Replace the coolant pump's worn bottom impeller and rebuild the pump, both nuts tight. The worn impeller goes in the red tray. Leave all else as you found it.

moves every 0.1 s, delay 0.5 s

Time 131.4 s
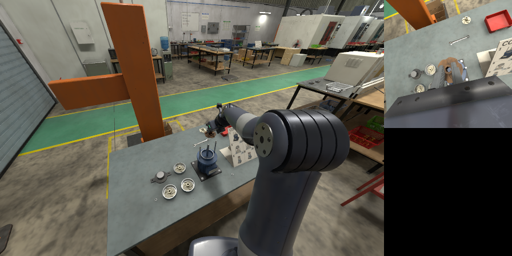C538 R529618395474582551589500545019e543536287

B515460508
B517457509
B518453510
B519450511
B520446512
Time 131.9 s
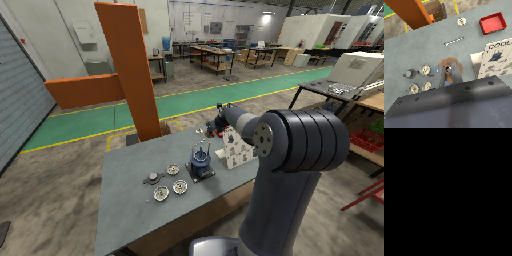C538 R529618395474582551589500545019e544536287

B522443512
B522442512
B524439514
B524438514
B525435514
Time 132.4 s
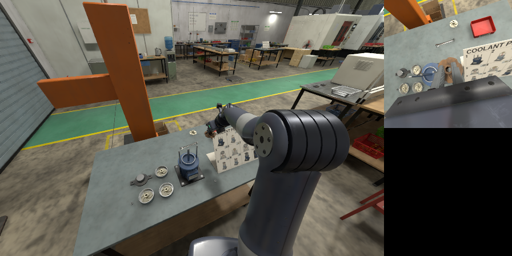C538 R529618395474582551589500545019e541536287

B525433514
B526433514
B526432514
B527431515
B527431515
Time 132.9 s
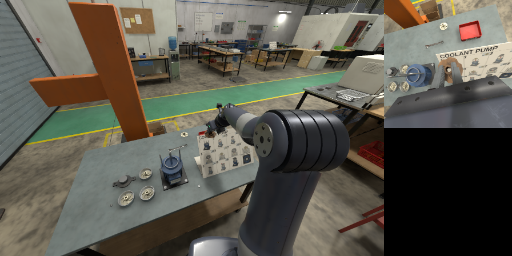C538 R529618395474582551589500545019e540536286

B527430515
B526431515
B526433515
B526434514
B525435514
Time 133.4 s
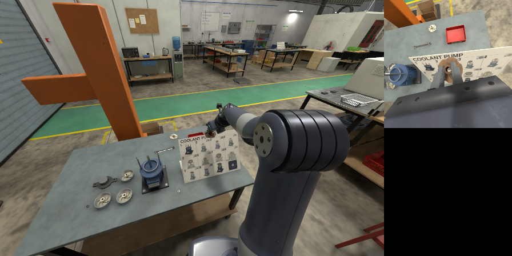C538 R529618395474582551589500545019e540536286

B524437514
B525436514
B523440512
B522443512
B521445512
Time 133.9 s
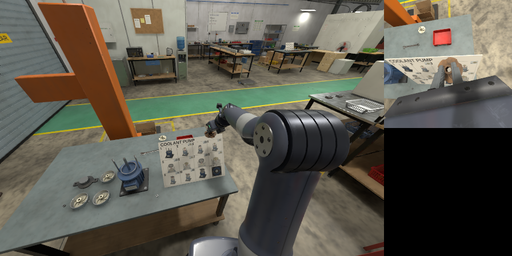C538 R529618395474582551589500545019e540536286

B520447511
B519450511
B518453510
B516457509
B515460509
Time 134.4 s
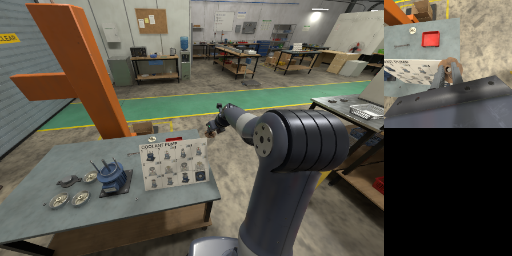C538 R529618395474582551589500545019e540536286

B513465508
B512468507
B511472506
B509477505
B507480504
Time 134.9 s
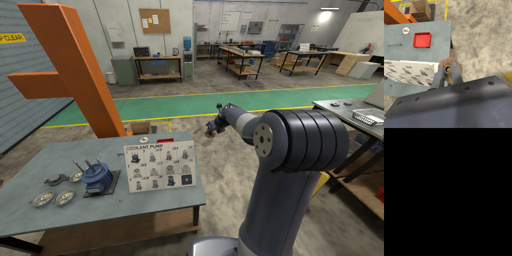C538 R529618395474582551589500545019e541536287

B506485503
B504490502
B502494501
hold
hold
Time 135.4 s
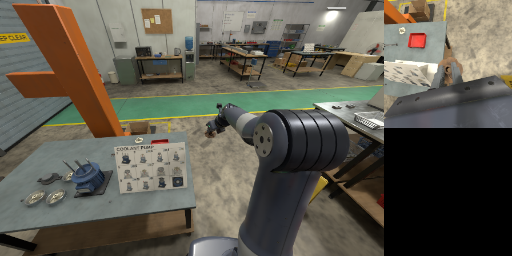C538 R529618395474582551589500545019e542536287

hold
B500499501
B502497504
B505493509
B508489514
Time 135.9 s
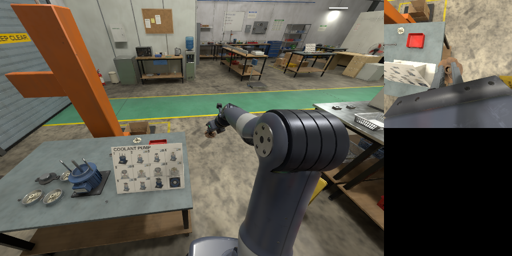C538 R529618395474582551589500545019e543536287

B511485519
B514482524
B517478529
B520474533
B522470538
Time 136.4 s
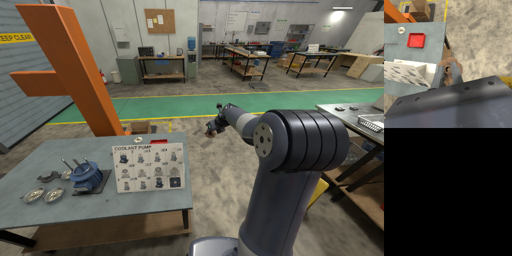C538 R529618395474582551589500545019e543536287

B525467543
B529464548
B531462551
B533458556
B534456558
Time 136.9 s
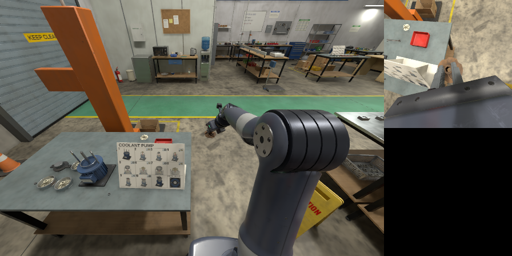C538 R529618395474582551589500545019e542536286

B537454562
B539452564
B541450567
B543447571
B543447571
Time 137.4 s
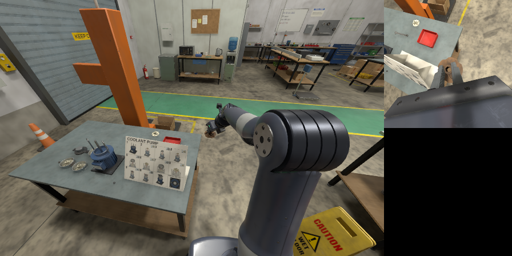C538 R529618395474582551589500545019e542536286

B544446573
B546444576
B547443577
B547443577
B546444575
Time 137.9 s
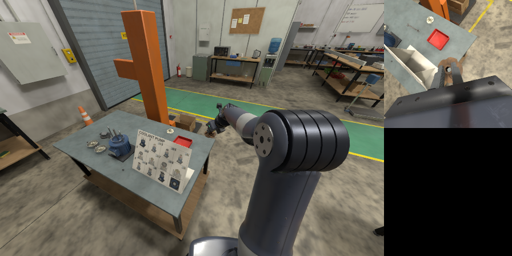C538 R529618395474582551589500545019e541536285

B547443577
B547443576
B546444576
B544446573
B544446573
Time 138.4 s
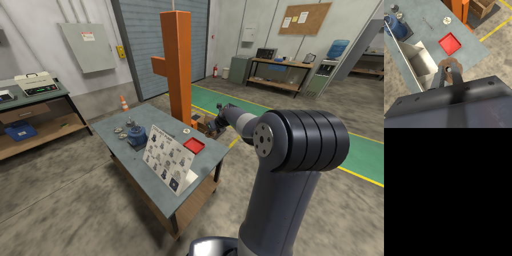C538 R529618395474582551589500545019e541536285

B543448570
B542448569
B539451565
B538454562
B536456559
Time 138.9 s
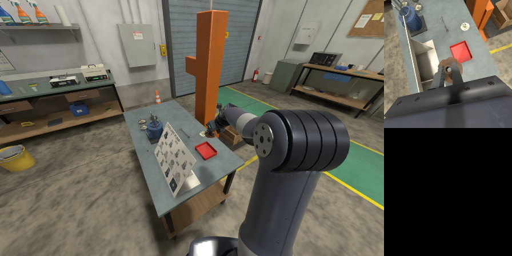C538 R529618395474582551589500545019e541536285

B534458556
B531460554
B529463549
B526466544
B524469541
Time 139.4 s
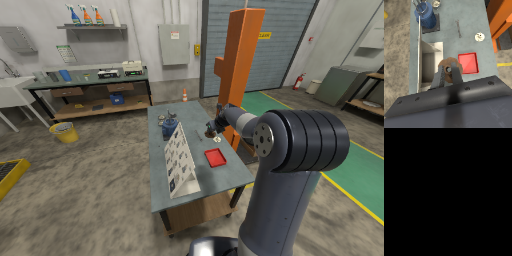C538 R529618395474582551589500545019e541536286

B520473535
B518476531
B515480526
B512484521
B509488516
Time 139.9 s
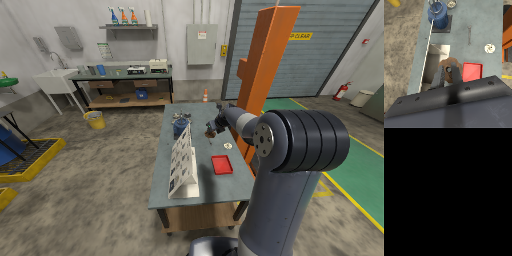C538 R529618395474582551589500545019e542536286

B506492511
B503496505
hold
hold
hold
